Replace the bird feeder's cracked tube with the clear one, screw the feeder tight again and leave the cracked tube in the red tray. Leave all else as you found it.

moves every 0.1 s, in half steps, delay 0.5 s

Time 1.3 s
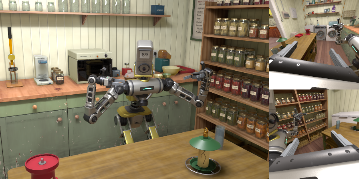C515 R483611704600507495495495400110e422679714 L601605731425507434438527574110e635669791

hold
R500496500 L500496500
R500490500e500490500 L500490500e500490500
R500478500e502478501 L500478500e500478500
R500468500e502468501 L500468500e499468502
R500460500e500460500 L500460500e500460500
R500452500e497452498 L500452500e503452499
R500448500e495448497 L500448500e504450498
R500450500e497450498 L500450500e503452499
R500456500e500456500 L500456500e500456500
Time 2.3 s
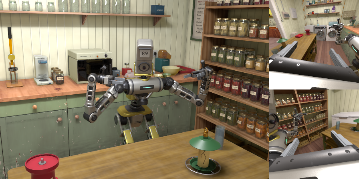C515 R483606704600507495495495400110e422674714 L601600731425507434438527574110e635664791

R500458500e502458501 L500458500e500458500
R500458500e500458500 L500458500e500458500
R500458500e498458499 L500456500e500458500
R500460500e500460500 L500460500e500460500
R500462500e502462501 L500462500e497462501
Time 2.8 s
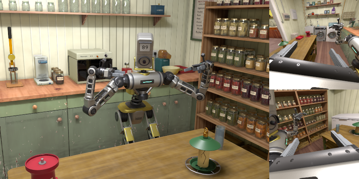C515 R482593704600507495495495400110e421661713 L601587731425507434438527574110e636651791

R500460500e502460501 L500460500e497460501
R500458500e502458501 L500458500e500458500
R500458500e500458500 L500458500e500458500
R500460500e500460500 L500460500e500460500
R500460500e500460500 L500460500e500460500
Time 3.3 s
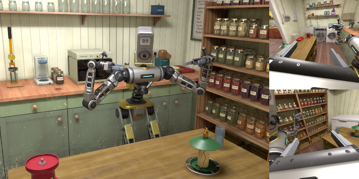C515 R482582704600507495495495400110e421650713 L601576731425507434438527574110e636640791

R500458500e500460500 L500460500e500460500
R500458500e500458500 L500458500e500458500
R500460500e502460501 L500460500e500460500
R500460500e502460501 L500460500e500460500
R500464500e503466502 L500464500e497464501
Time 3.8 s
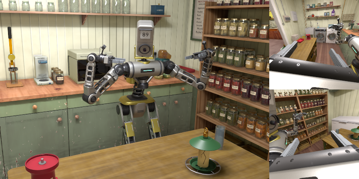C515 R482571704600507495495495400110e421639713 L601565731425507434438527574110e636629791

R500474500e507474504 L500474500e495472501
R500486500e505486503 L500486500e496484502
hold
hold
hold
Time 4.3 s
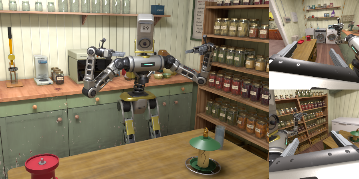C515 R482560704600507495495495400110e421628713 L601554731425507434438527574110e635618791

B500500497
R500498500 L500498500 B500500490
B500500482
B500500474
B500500465
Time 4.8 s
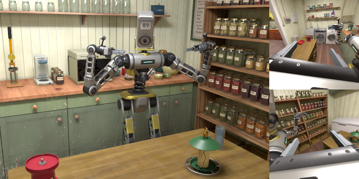C515 R483559704600507495495495400110e422626714 L601552731425507434438527574110e635616791

L498500499 B500500457
R497500501 B500500451
B500500445
B500500438
B500500432
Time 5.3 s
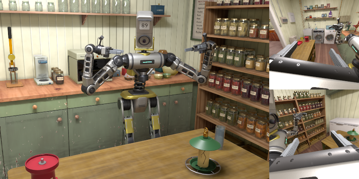C515 R476558707599507487488495401110e417626721 L596552725420507440444527578110e635616782

B500500428
B500500424
B500500421
L498498499 B500500419
B500500417
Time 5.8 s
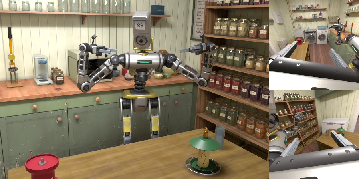C515 R459558717594507466467495406110e404626743 L580552708409507459462527588110e631616756

B500500416
B500500416
B500500417
B500500419
B500500422
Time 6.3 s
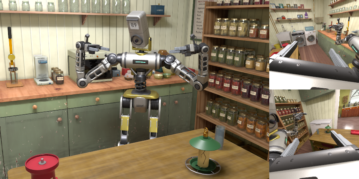C515 R441558736580507440440495420110e396626777 L554552692401507487489527596110e616616723

B500500425
B500500429
B500500434
B500500440
B500500446
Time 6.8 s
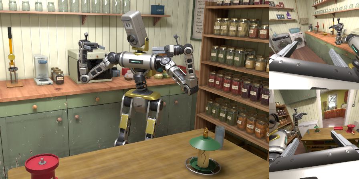C515 R428558760558507419419495442110e398626813 L522552684402507518519527594110e591616695

L503500499 B500500453
B500500460
B500500468
B500500476
B500500484
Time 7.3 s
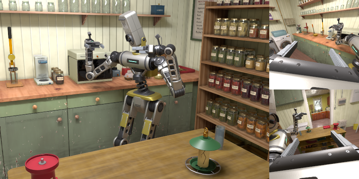C515 R424558781537507407407495463110e407626840 L497552685409507541541527587110e567616679

R499500497 L503500499 B500500492
B501500500
B503500508
B506500515
B509500522
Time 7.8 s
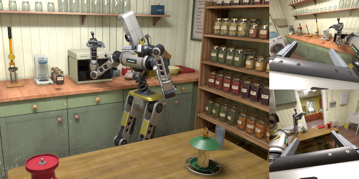C515 R424558791527507404404495473110e414626851 L486552687414507550550527582110e554616673

R501500498 B512500528
B515501535
B517501541
B520501548
L501500498 B522501553
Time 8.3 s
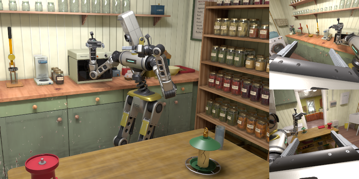C515 R422558786530507405405495470110e410626846 L489552685412507547547527584110e557616674

R498500499 B524501559
B526501563
B528502568
R501500498 B530502572
B531502576
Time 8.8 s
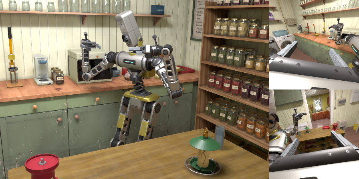C515 R417558764545507411411495455110e395626821 L499552675406507532533527590110e568616675

L502500501 B533502579
B534503581
B534503583
B535503585
L502500501 B535503586
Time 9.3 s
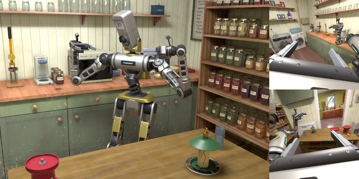C515 R417558728566507425426495433110e381626778 L519552663400507507509527596110e586616681

B535503585
B535503585
B535502584
B534502583
B533502580
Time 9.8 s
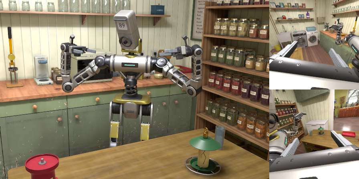C515 R428558687586507450450495414110e379626723 L546552657403507476479527594110e604616694

B532503578
L500500500 B531502574
B529502571
B527502566
B525502562
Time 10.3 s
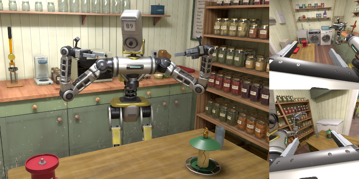C515 R452558651597507479479496402110e394626671 L573552659415507447451527583110e617616712

B524501557
B521501551
R498500499 L498500499 B519500545
B516500539
B514500533
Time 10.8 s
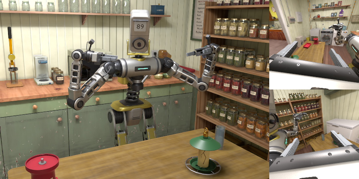C515 R480558629600507504505495400110e418626632 L595552667432507427431527567110e623616730

B511501526
L500500500 B508500519
R497500501 B505500512
hold
L498500499
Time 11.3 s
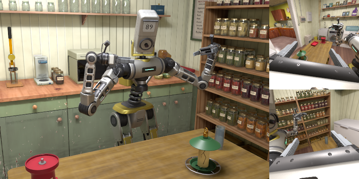C515 R499558618598507520521496402110e438626612 L607552674444507417421527555110e624616741

hold
hold
hold
R508512495500504500500 L496508491504500498460
R519528488500508500500 L487518478510502492460
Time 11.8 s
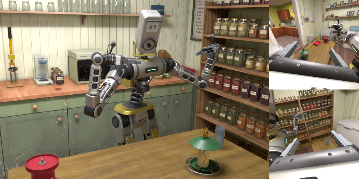C515 R504558616597507524525495403110e444626607 L609552676448507415419527552110e625616744

R535550477501514498500 L477532460517504484460
R548568466501520498500 L469546446521506480478
R556582461501522498500 L465554439525506478500
R557586460501524498500 L464556436527506474500
R558588458501526498500 L466558437527508474500
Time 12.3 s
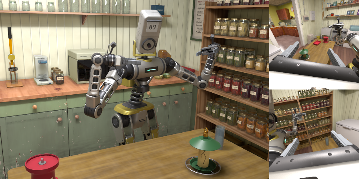C515 R506561615597507521522495402110e445629609 L608554674447511416420527554070e625615744

R556588457498526499500 L466558437529508475500
R558588458498526499500 L467558435529506475500
R558588458501526498500 L466558437527506474500e503474425
R557588460501526498500 L466560440527506474500e496478421
R555588459501526498500 L469560439527506474500
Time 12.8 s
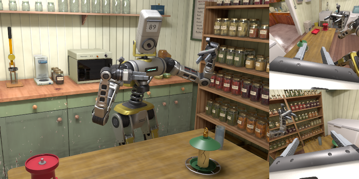C515 R520582605600505501501496400110e454647628 L599568658448541425430530565048e629607737

R556588457501524498500 L469558439527506474500
R558588458501524498500 L468558441529506475500
R558588458501526498500e537502559 L468558441529506475500
R555590459501526498500e519500542 L470560442527508474500e479460431
R555590459501526498500e507500523 L470560442527508474500e473458432
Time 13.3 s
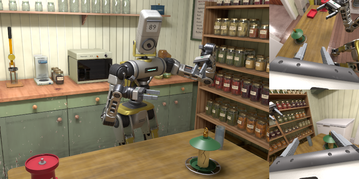C515 R536606594597503478478496403110e464656653 L590584641457570443441526577048e630600717

R555590459503526499500e505500508 L471558443526506476500e465456430
R555588459501526498500e514500499 L470558442526506476500e456456429
R555588459501526498500e524500491 L471558443527506474500
R554590458501524498500e527500479 L470556445527508474500e436466424
R551586458501524498500e531500472 L474554447526508476500e430466430
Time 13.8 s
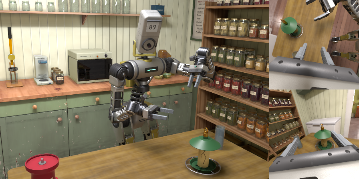C515 R551629583590501456456498410110e472657666 L582600625473590467452517586048e624591697

R542574465501522498500e531500472 L479544457519504481500e435476445
R533556473501516498500 L484532469513502487500
R519532484 L491516483507502492500
R507512492500504500500
L500500500
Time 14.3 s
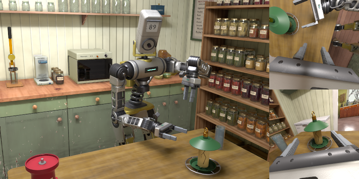C515 R566652572578500437437499422110e477657663 L574615610493600493460503592048e608581677

R500500500
hold
hold
R500500500
hold
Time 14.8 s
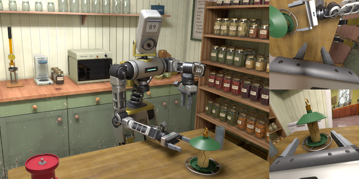C515 R571660569572499431431500428110e480657658 L572620606500600500462500592048e600579671

hold
R510500492
R520500482
R537500466
R551502454
R561502446
R562502444502500501464
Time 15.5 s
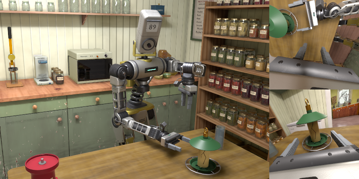C515 R571660568572500431431500428110e481657657 L572620606500600500462500592048e600580671

R554502453
R541500464
R523502477
R510500487
hold
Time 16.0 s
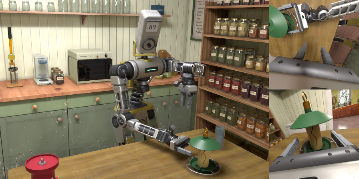C515 R585660556572500431431500428095e491653641 L572620606500600500462500592048e601580671

R503500499
hold
R500500500500500500473
hold
hold
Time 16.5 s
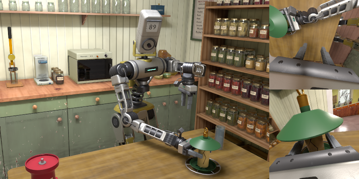C515 R591660550572500431431500428074e495650632 L572620606500600500462500592048e601580671

hold
hold
R500500500500500500492
Re489498487
Re484494476
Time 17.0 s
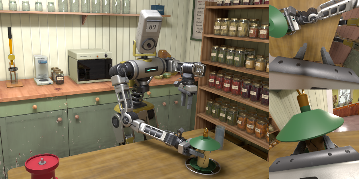C515 R591660550572500431431500428053e495649632 L572620606500600500462500592048e601580671

R500500500e482492472
Re481490470
Re481488465
Re481486465
R499496502e485488475
R498490503500498500500e487494487
R491480515500496500500e477506503
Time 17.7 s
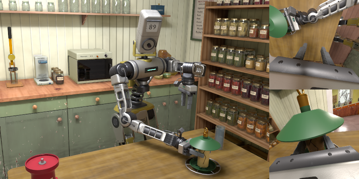C515 R591660550572500431431500428053e491648627 L572620606500600500462500592048e600580671

R480472530498494499500
R466476549498492499500
R456484565498490499500
R454492575500488500500
R457496579500488500500
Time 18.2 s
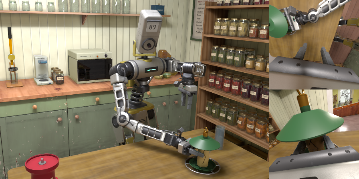C515 R590659552573501432432500427053e486646622 L572620606500600500462500592048e600580671

R465498582498490499500 L500500500
R473498587498490499500
R484498588498490499500
R493498589500488500500
R500502589501488498500
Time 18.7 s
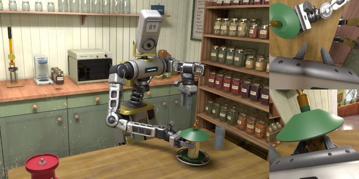C515 R579656569579501439439500421053e468649626 L572620606500600500462500592048e600580671

R504506586500490500500
R505512573498490499500
R504518551498492499500
R502520527
R501516510
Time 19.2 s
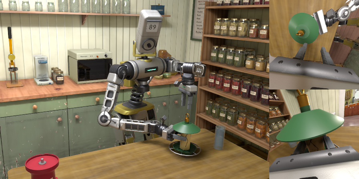C515 R575656592585501447447500415053e457651634 L572620606500600500462500592048e600580671

R501508503
hold
hold
R499506502500498500500
hold
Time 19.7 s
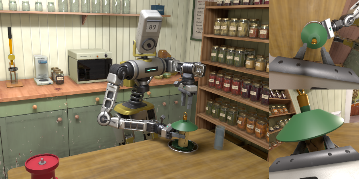C515 R576660604587500451451500413053e457653641 L572620606500600500462500592048e600580671

hold
hold
L500506500500506500489
L500512500500512500500
L500522500500522500500
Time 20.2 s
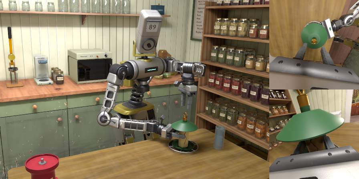C515 R576660604588500452452500412053e457653641 L572620606500600500462500592048e600580671

L499528497500530500500
L499534497500536500500
L498536499500538500500
L500538500500538500500
L500536500500536500500
L500534500500528500500
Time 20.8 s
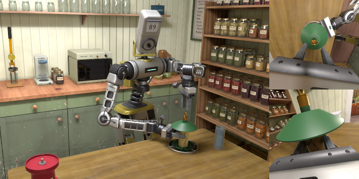C515 R576660604588500452452500412053e457653641 L572624606500600500476500597048e601582671

L500530500500520500500
L500524500500510500500
L500514500
L500506500
hold
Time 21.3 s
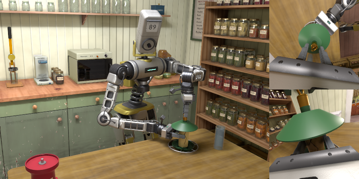C515 R576660604588500452452500412053e457653641 L572634606500600500508500600037e601586672

L500500500500500500476
hold
hold
hold
hold
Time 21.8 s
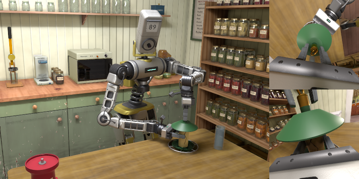C515 R576660604588500452452500412053e457653640 L572637606500600500513500599037e601588672

R499514502 L501500498500494500500
R499522502 L501500498500484500500
R499524502 L501500498500464500500
L501500498502442501500
L501500498502422501500
L501500498500408500500
L500500500500402500500
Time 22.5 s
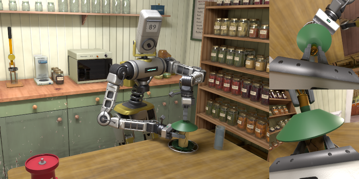C515 R576660604588499452452500412053e457653641 L572637606500600500510500599022e601588672

L500500500500400500500
L501500498502400501500
L500500500502402501500
L500500500500408500500e499514502
L500500500500416500500
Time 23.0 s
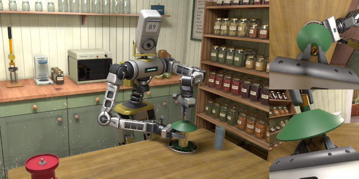C515 R576660604588498452452500412053e457653641 L572637606500600500448500586022e601589672

L500500500502440501500
L500500500502464501512
L500500500500484500500
hold
hold
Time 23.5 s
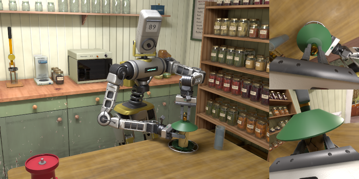C515 R576660604588498452452500412053e457653641 L572637606500600500401500514022e601591672

L502498497
L501484498
L501470498
L501474498
L501486498
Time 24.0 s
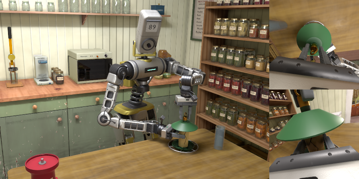C515 R576660604588498452452500412053e457653641 L572637606500600500400500490034e601591672

L501496498
hold
hold
hold
hold
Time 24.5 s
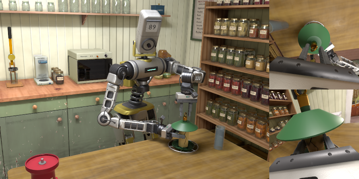C515 R576660604588498452452500412053e457653641 L572632606500600500400500491034e601588671

L502502497
L502504497
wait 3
L519500481
L533500469
L540500477
